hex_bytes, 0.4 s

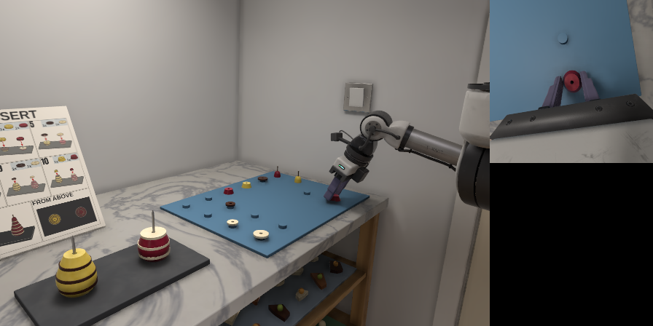R 249 321 909, -33 90 30, 68 1 73, 34. Base. Camera 352, 0 25 97, 100 -2 0

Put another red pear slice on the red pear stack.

8317C17B0800800800B32800800800
